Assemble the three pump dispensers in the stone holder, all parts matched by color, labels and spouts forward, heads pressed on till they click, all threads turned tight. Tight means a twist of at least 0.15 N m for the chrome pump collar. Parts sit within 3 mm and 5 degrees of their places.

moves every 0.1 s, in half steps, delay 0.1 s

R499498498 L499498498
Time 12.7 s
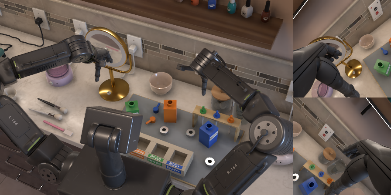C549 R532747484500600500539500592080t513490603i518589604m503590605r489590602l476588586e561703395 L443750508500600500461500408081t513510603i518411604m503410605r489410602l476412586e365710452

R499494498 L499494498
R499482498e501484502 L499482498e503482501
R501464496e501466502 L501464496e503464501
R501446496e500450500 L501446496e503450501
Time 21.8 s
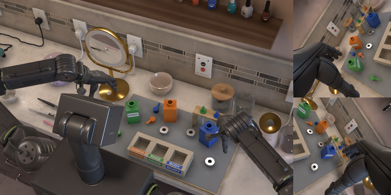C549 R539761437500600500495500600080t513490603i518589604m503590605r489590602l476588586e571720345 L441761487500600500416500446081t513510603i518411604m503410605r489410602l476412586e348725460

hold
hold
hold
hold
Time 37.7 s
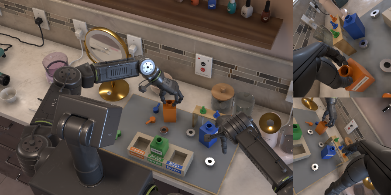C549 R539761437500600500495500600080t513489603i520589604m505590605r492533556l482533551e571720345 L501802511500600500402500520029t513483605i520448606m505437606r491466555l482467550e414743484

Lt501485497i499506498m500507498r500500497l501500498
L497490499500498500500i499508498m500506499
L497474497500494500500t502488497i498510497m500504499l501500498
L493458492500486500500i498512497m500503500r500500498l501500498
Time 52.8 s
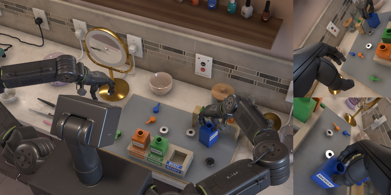C549 R535802480500600500425500566032t513517605i520561606m505562605r492534556l482533550e565736396 L442762488500600500416500446044t513489605i520433606m505433605r492466556l482467549e348721460

Rt500504500i500494500m500495500
Rt500504500i500493500m500495500
Rt499500500i500498500m500495500
Rt500502499i499497499m500499499
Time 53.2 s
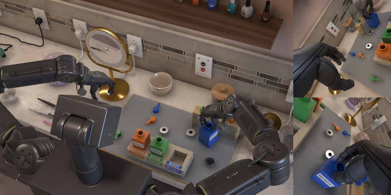C549 R535802480500600500425500566022t513521605i521555606m505557606r492534556l482533550e565736396 L442762488500600500416500446044t513489605i520433606m505433605r492466556l482467549e348721460

Rt501509498i499495499m500497499r500500499l501500499
Rt502515496i499493498m500496498r500500497l501500498
Rt502517495i499492497m500494497
R500486496501504502500i498491497l501500498
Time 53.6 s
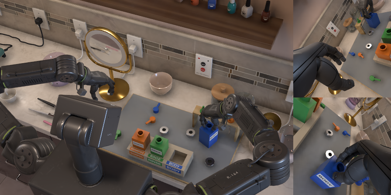C549 R535802480500600500425500566019t513522604i520554606m505555605r492534554l482533549e565736396 L442762488500600500416500446044t513489605i520433606m505433605r492466556l482467549e348721460

R499470496501508502500m499493497r500500498l501500498
R495458493502518499500i498490497r500500498
R489454489502528499500r500500498l500500498
R483454483500536500500e505438479
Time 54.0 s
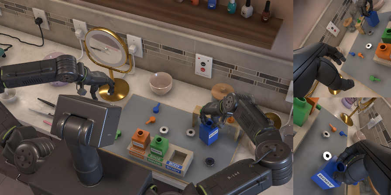C549 R535797480500600500430500571019t513523604i520554606m505555605r492534552l483533547e566734395 L442762488500600500416500446044t513489605i520433606m505433605r492466556l482467549e348721460

R476454477500540500500t501515496m500493498r500500498l500500498e501430480
R469460471500542500500e496424480
R463466467500544500500e493434483
R460472464498544501500r500501498l500501499e494448485
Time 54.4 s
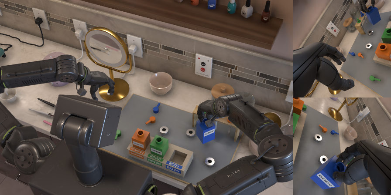C549 R531790476501600501450500586019t513523604i520554606m505555605r492534550l482533545e566722391 L442762488500600500416500446044t513489605i520433606m505433605r492466556l482467549e348721460

R457476463498544501500e497466486
R457482461499544503500e500484489
R457486461501544502500
R457488463500544500500r499501499l500501499
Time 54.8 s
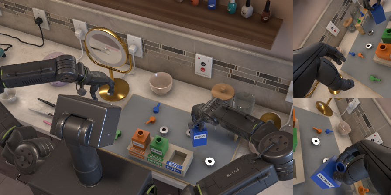C549 R523786469500600500474500597019t513523604i520554606m505555605r492534548l482534544e566715388 L442762488500600500416500446044t513489605i520433606m505433605r492466556l482467549e348721460

R457490463500544500500
R456492464500544500500
R455496462502544499500
R457500461500544500500
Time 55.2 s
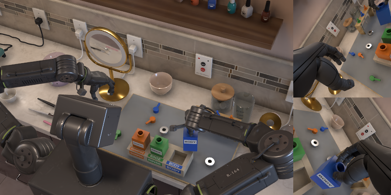C549 R516785463500600500501500600019t513523604i520554606m505555605r491535547l482535543e565714388 L442762488500600500416500446044t513489605i520433606m505433605r492466556l482467549e349721460

R457502461501542502500
R460506464501540502500e475498544
R466510468500536500500e469488547
R476516477500528500500e473490541
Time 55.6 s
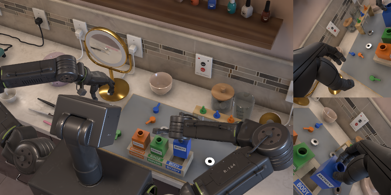C549 R508786457500600500526500597019t513523604i520554606m505555605r491535547l482535543e563714394 L442762488500600500416500446044t513489605i520433606m505433605r492466556l482467549e349721460

R486520486500518500500
hold
R499508496
hold
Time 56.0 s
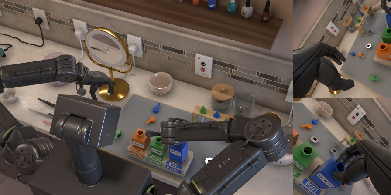C549 R506788455500600500536500593019t513523604i520554606m505555605r491535547l482535543e559714400 L442762488500600500416500446044t513489605i520433606m505433605r492466556l482467549e349721460

Rt500516495r500501499
hold
hold
R499500498500496500500
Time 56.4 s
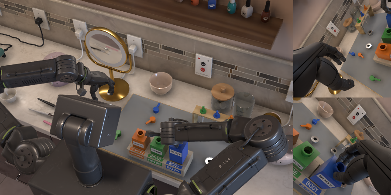C549 R506789455500600500536500593019t512523604i520554606m505555605r491536547l482535543e559714400 L442762488500600500416500446044t513489605i520433606m505433605r492466556l482467549e348721460

R499500498503492501500
R499504498
R501506497
R501508497
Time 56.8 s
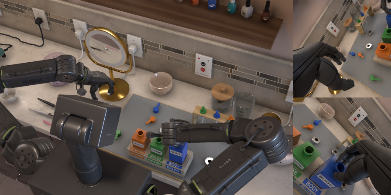C549 R506789455500600501533499594019t511523604i520553606m505555605r491536547l482535543e560714400 L442762488500600500416500446044t513489605i520433606m505433605r492466556l482467549e348721460

R499510498
R499512498
R499514498
R501514497
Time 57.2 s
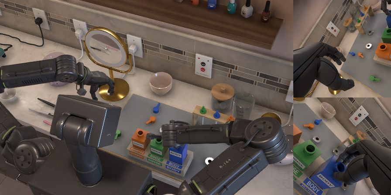C549 R505791455500600501533499594019t511523604i520554606m505555605r491536547l482535543e560716400 L442762488500600500416500446044t513489605i520433606m505433605r492466556l482467549e349721460

R501514497t502516496
R501512497
R501512497
R501512497
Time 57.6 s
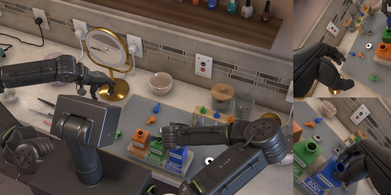C549 R506794455500600501533499594019t512523605i520554606m505555605r491536547l482535543e560718401 L442762488500600500416500446044t513489605i520433606m505433605r492466556l482467549e349721460

R501512497
R499512498
R499512498
R500514496e498504505
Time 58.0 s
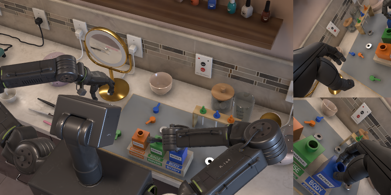C549 R506796455500600501533499594019t512523605i520554606m505555605r491536547l482535543e560720402 L442762488500600500416500446044t513489605i520433606m505433605r492466556l482467549e348721460

R500514496
R501512497
R499512498
hold
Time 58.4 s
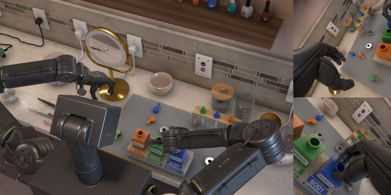C549 R506799455500600501533499594019t512523605i520554606m505555605r491536547l482535543e559720403 L442762488500600500416500446044t513489605i520433606m505433605r492466556l482467549e348721460

R501498497
hold
hold
hold
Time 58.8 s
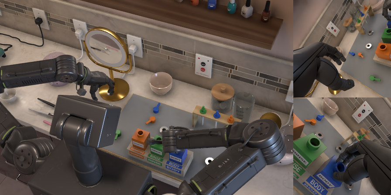C549 R506799455500600501533499594019t512523605i520554606m505555605r491536547l482535543e559721403 L442762488500600500416500446044t513489605i520433606m505433605r492466556l482467549e349721460

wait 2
R500500496500498500500t501510498i499494499m500496499
R500498496500496500500t500502500i500499500m500499500
R500498496500496500500t500499500i500501500m500501500
R501494497t500499500i500501500m500501500
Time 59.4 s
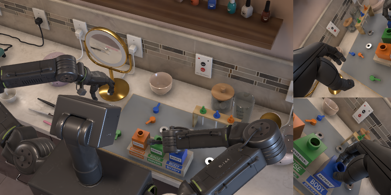C549 R506798455500600501532499595020t512522605i520554606m505555606r491536547l482535543e560721402 L442762488500600500416500446044t513489605i520433606m505433605r492466556l482467549e349721460

R501480497500498500500t500498500i500502500m500502500
R503462503500496500500t500498500i500502500m500503500
R515448522500488500500t500493499i500508499m500507499r500499502l500500501
R530446544500480500500i500509499m500507499r500499503l501498503e507462469
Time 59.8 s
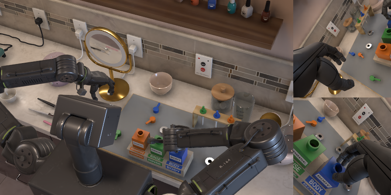C549 R506796455500600501530499595024t512520605i520557606m505558606r491536547l482535543e560719401 L442762488500600500416500446044t513489605i520433606m505433605r492466556l482467549e349721460

R545454570500472500500m500506500r500497504l500498504e506468472
R555466586500468500500r500499505l500499502e502478484
R562478596500466500500l501499502e499488496
R563486600500464500500m501500500r500501503l501499502e492494512
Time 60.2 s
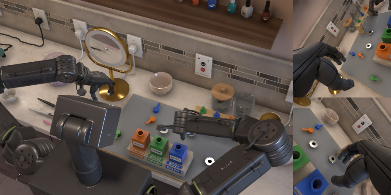C549 R512788466500600500516500599038t512514604i520565605m505565605r491533551l482533546e561713397 L442762488500600500416500446044t513489605i520433606m505433605r492466556l482467549e349721460

R563492600502464499500r500500502l501499502e486504525
R562496598502466499500r500500502e484514534
R559504591502468499500l500500501e485530538
R553510580502472499500
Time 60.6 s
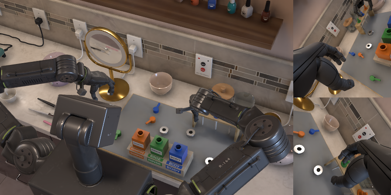C549 R523786484500600499494501600039t512514604i520565605m506565605r492534554l482532548e559713400 L442762488500600500416500446044t513489605i520433606m505433605r492466556l482467549e348721460

R539516560502478499500
R527518541502484499500l500501501
R514514520
hold
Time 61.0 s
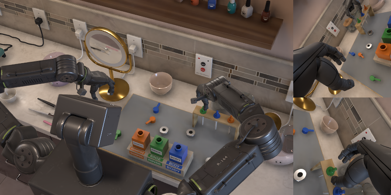C549 R531788496500600499479501598039t512514604i520565605m506565605r492534555l482532549e557720406 L442762488500600500416500446044t513489605i520433606m505433605r492466556l482467549e348721460

R501502497500498500500
hold
hold
hold
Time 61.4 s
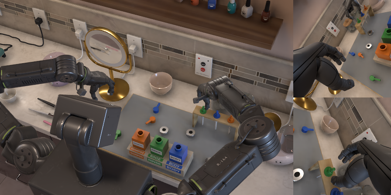C549 R532789497500600499477501597039t512514604i520565605m506565605r492534555l482533550e557722406 L442762488500600500416500446044t513489605i520433606m505433605r492466556l482467549e348721460

R498520501503502501500t501502500i500497500m500497500
R498540501t501504500i500495500m500495500
R498554501m500495500
R499550498t500504500i500495500m500495500e493522514
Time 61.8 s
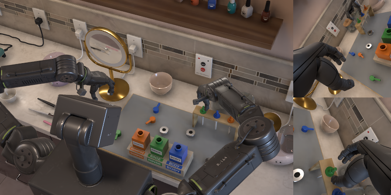C549 R532792498500600500477500597035t513515604i520563605m506563605r492534555l482533550e557724407 L442762488500600500416500446044t513489605i520433606m505433605r492466556l482467549e348721460

R499532496t500504500
R499514496
Rt500501500m500498500
Rt500506499i499497499m500496499r500500499l500500499
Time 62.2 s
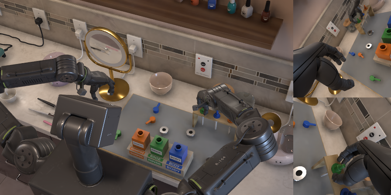C549 R532799498500600500478500597026t513519604i520558605m506558605r492534555l482533550e556726409 L442762488500600500416500446044t513489605i520433606m505433605r492466556l482467549e348721460

Rt500499500i499500500m499500500r500500501l501500500
Rt500504500i500498500m500498500r500500499l500500499
Rt500502501i500497501m500496501r500500501l500500501
hold
Rt500503500i500496500m500495500
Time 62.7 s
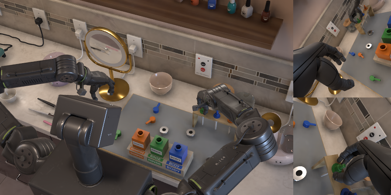C549 R532799498500600500478500597020t513523604i520556605m505555605r492534555l482533549e556726409 L442762488500600500416500446044t513489605i520433606m505433605r492466556l482467549e348721460

Rt500504500i500494500m500494500
Rt500504500i500494500m500494500
Rt500504500i500495500m500494500
Rt500499500i500494500m500499499
